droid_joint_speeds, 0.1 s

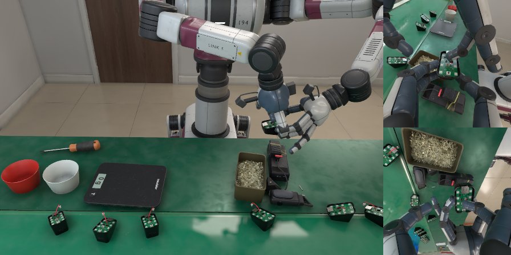R joints 106 -3 80 61 -66 -72 -125, 577 146 189, -8 29 -95, -99 -11 5, 56, tips 0 -38 134, 23 102 129, 0 36 136, -23 100 132. L joints 124 54 37 104 -4 -36 -8, 537 168 161, 9 -82 -56, -99 -15 7, 29, tips 0 24 144, 23 -23 146, 0 -23 146, -23 -78 145. Torso joints 177. Camera 1249 -93 655, -82 0 -57, -1 100 1

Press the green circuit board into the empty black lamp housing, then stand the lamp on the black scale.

[0.09, 0.13, 0.03, 0.10, 0.05, -0.06, -0.02, 0.55, 0.000, 0.000, 0.000, 0.000, 0.000, 0.000, 0.000, 0.000, 0.000, 0.000, 0.023, -0.011, 0.00, 0.00, 0.00, 0.00, 0.00, 0.00, 0.00, 0.89, 0.000, 0.000, 0.000, 0.000, 0.000, 0.000, 0.000, 0.000, 0.000, 0.000, 0.000, 0.000, 0.000]
